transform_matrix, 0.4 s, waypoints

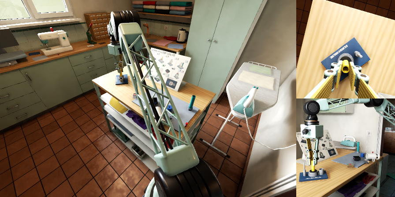R 952 -472 110, 0 0 -100, 13 -99 0, 20. Camera 37 147 642, 52 -57 -64, -74 -67 0
matrix: 0.992 0.127 0.002 0.952 0.127 -0.992 -0.003 -0.472 0.001 0.003 -1.000 0.110; gripper: 0.020

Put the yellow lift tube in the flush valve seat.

matrix: 0.992 0.127 0.001 0.952 0.127 -0.992 -0.002 -0.472 0.001 0.002 -1.000 0.109; gripper: 0.039
